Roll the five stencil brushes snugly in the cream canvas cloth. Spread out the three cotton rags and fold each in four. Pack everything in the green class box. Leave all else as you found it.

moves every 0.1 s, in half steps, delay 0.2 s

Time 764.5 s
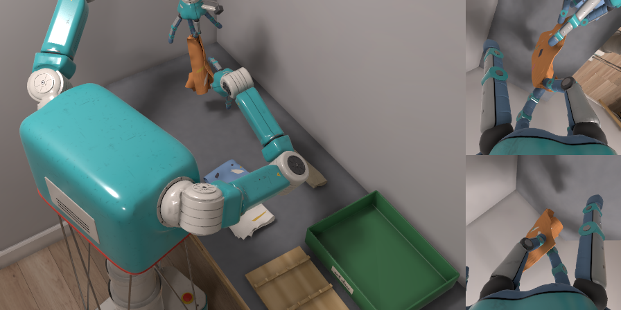C549 R501810589477568570410513458000t500497624i582500619m500509627r424500622e542798490 L478778610504600500536498407000t500507621i583500619m500495619r425500622e404727599

R518480489480494485500 L509508511506534500500
R518480489479496486500 L509506510507534498500
R518480489479496486500 L509506510505534498500
R518478489482496485500 L507506511504534499500
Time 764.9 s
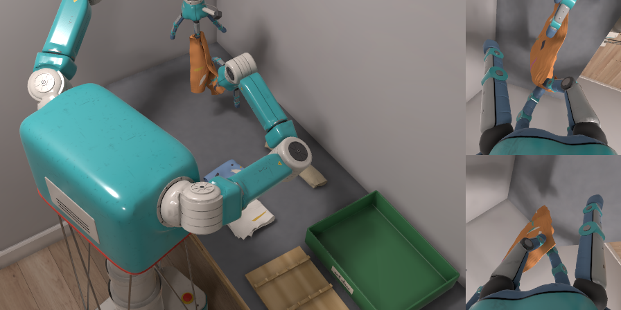C549 R506807586483580558413515453000t500497624i583500619m500509627r424500622e544789494 L480781613504600502510502401000t500507621i583500619m500495619r425500622e406729600

R516476491482496485500 L507506511504534499500
R518476491480496485500 L509506511505534498500m500515490
R515476493480494485500 L509506511505532498500
R515474494479494486500 L507506511506532500500
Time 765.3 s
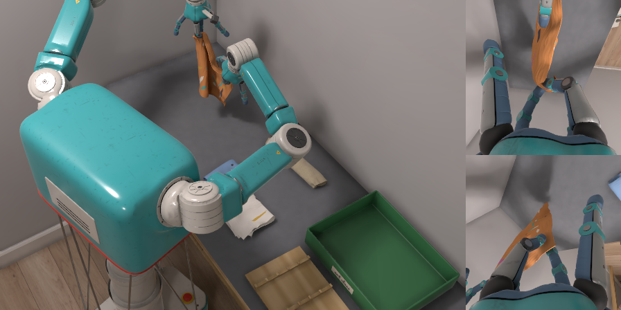C549 R510802584490589545416517448000t500497624i583500619m500509627r424500622e543779497 L482782615506600504485505401000t500507621i583500619m500495619r425500622e408732601

R515472494479496486500 L509506510506534500500
R513472494482496485500 L509506511505534498500
R512472496482496485500 L509508511505534498500
R511472498480496485500 L507506511506534500500
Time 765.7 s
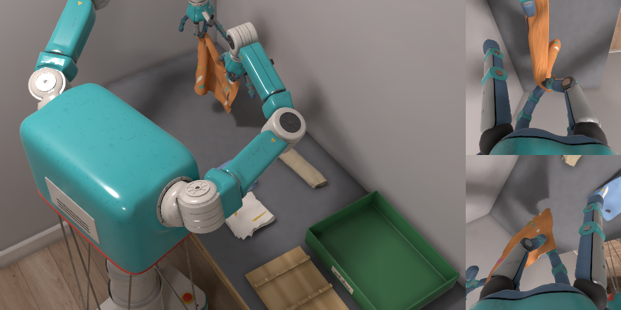C549 R514797583499596529420517442000t500497624i583500619m500509627r424500622e538768503 L485785619508599506458509410000t500507621i583500619m500495619r425500622e409735602

R511470498480496485500 L507506511506534500500
R509472499481496487500 L507506511504532499500e504506501
R506474500485496488500 L507506511504532499500e504504499
R505480498488496492500 L507504509505526498500
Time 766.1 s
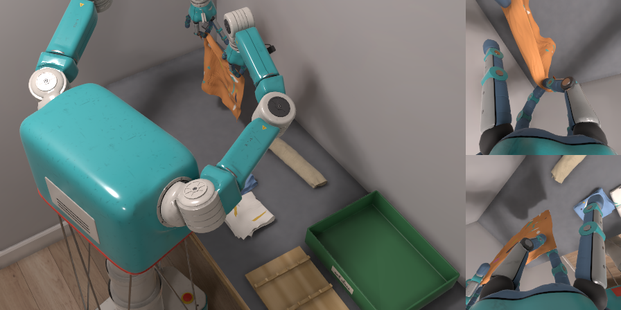C549 R517791582507598517423516438000t500497624i583500619m500509627r424500622e532761506 L486787621510599508439512422000t500507621i583500619m500495619r425500622e410737603

R505484498492498493500 L504502506503520499500
R503488499495498496500
L501498498500504500500
hold
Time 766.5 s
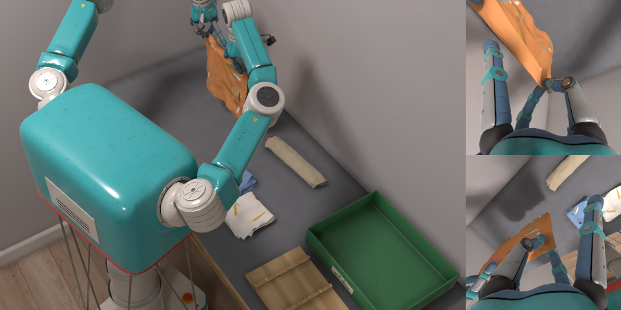C549 R518788582512599509426515435000t500497624i583500619m500509627r424500622e526755509 L488788623512599508426514434000t500507621i583500619m500495619r425500622e411738603

hold
hold
hold
hold
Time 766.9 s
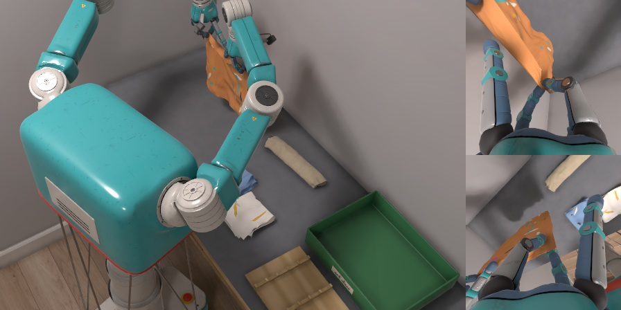C549 R519787582512599508426515434000t500497624i583500619m500509627r424500622e525755510 L488788623512599508426514435000t500507621i583500619m500495619r425500622e411738603

hold
hold
hold
hold
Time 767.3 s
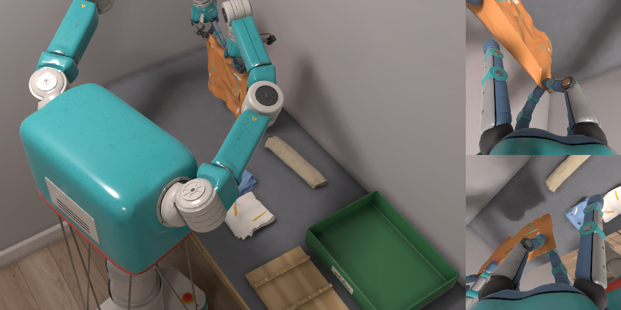C549 R519787582512599508426515434000t500497624i583500619m500509627r424500622e525755510 L488788623512599508426514435000t500507621i583500619m500495619r425500622e411738603

hold
hold
hold
hold
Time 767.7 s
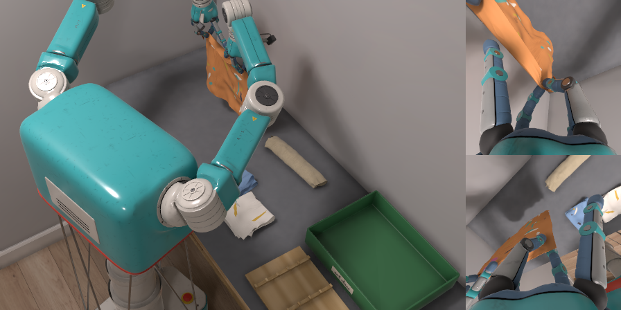C549 R519787582512599508426515435000t500497624i583500619m500509627r424500622e525755510 L488788623512599508426514435000t500507621i583500619m500495619r425500622e411738603

hold
hold
hold
hold
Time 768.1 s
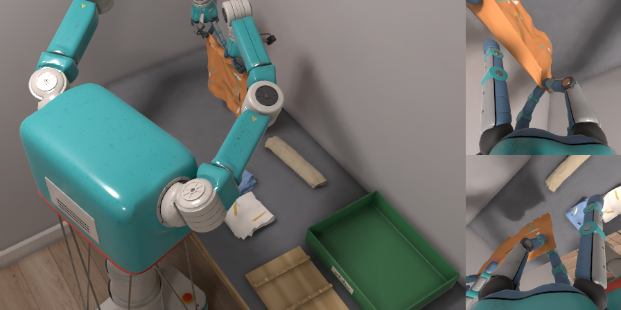C549 R519787582512599508426515435000t500497624i583500619m500509627r424500622e525755510 L488788623512599508426514435000t500507621i583500619m500495619r425500622e411738603

hold
hold
hold
hold
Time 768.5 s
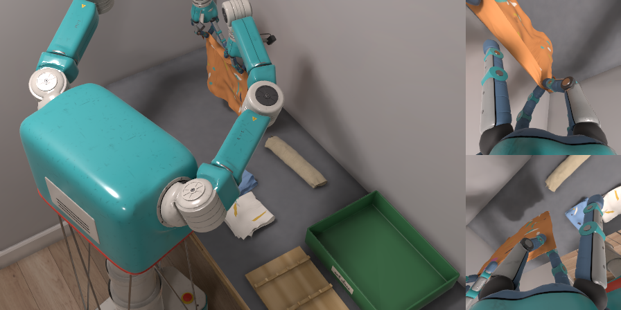C549 R519787582512599508426515435000t500497624i583500619m500509627r424500622e525755510 L488788623512599508426514435000t500507621i583500619m500495619r425500622e411738603

hold
hold
hold
hold
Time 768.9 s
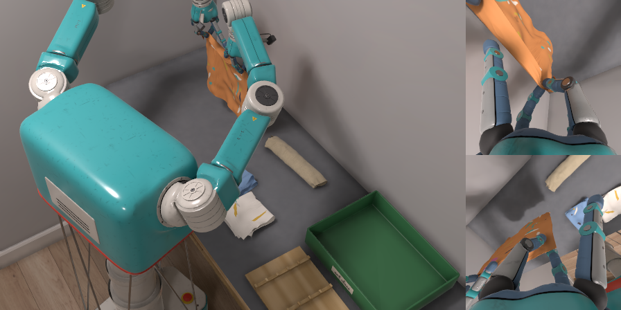C549 R519787582512599508426515435000t500497624i583500619m500509627r424500622e525755510 L488788623512599508426514435000t500507621i583500619m500495619r425500622e411738603

hold
hold
hold
hold
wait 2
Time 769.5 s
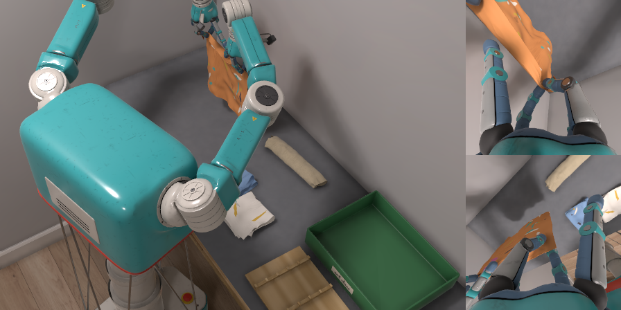C549 R519787582512599508426515435000t500497624i583500619m500509627r424500622e525755510 L488788623512599508426514435000t500507621i583500619m500495619r425500622e411738603

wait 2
R499498497 L498498499
R498508499501500498500 L498508499503500499500
R500522500 L500520500
R502536501501500496500 L502536501501500496500
R504544501503500497500 L504546501501500496500
R504552501503502497500 L504552501503500497500
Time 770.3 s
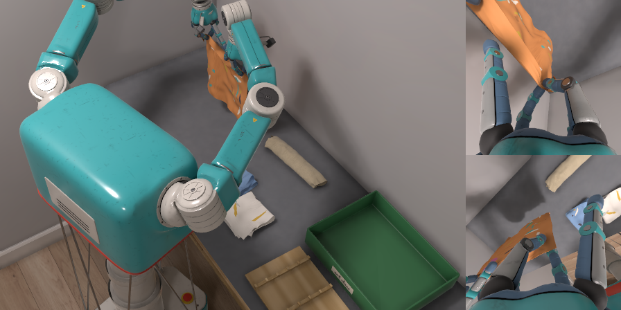C549 R519791582513599508426515435000t500497624i583500619m500509627r424500622e526756510 L488792623513599509426516435000t500507621i583500619m500495619r425500622e411739603

R504554501504502495500 L504554501504500495500
R503556503504500495500 L504556501502500494500
R501554503503500497500 L501556503502500494500
R495554496503500497500 L495556496504500495500
